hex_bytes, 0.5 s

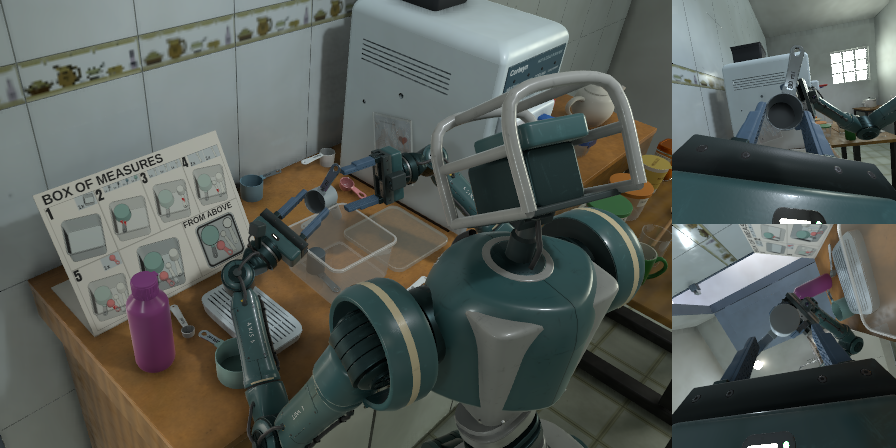R 72 702 1079, -86 9 -50, 17 98 -12, 74. L -1 710 1025, 64 -39 66, 77 34 -54, 49. Base. Camera 956, 4 59 80, 100 -6 0

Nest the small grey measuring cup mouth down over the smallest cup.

81281A8A08257F88125378008008008008008009F6800800800
